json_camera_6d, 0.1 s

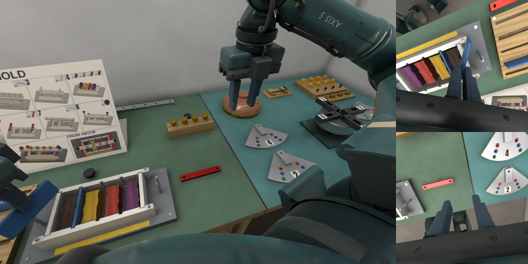R 102 -69 399, 1 72 70, 96 -21 20, 36. L -319 126 309, 0 73 69, -96 -20 21, 5. Base. Camera 465, 0 -72 -69
{"right": {"position": [0.102, -0.069, 0.399], "rotation": [-0.290, -0.663, 0.690, 0.957, -0.209, 0.202], "gripper": 0.036}, "left": {"position": [-0.319, 0.126, 0.309], "rotation": [-0.287, 0.658, -0.697, -0.958, -0.198, 0.207], "gripper": 0.005}, "base": [0.000, 0.000, 0.000]}

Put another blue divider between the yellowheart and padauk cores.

{"right": {"position": [0.102, -0.068, 0.399], "rotation": [-0.290, -0.663, 0.690, 0.957, -0.209, 0.202], "gripper": 0.036}, "left": {"position": [-0.274, 0.114, 0.333], "rotation": [0.029, 0.690, -0.723, -1.000, 0.022, -0.019], "gripper": 0.000}, "base": [0.000, 0.000, 0.000]}
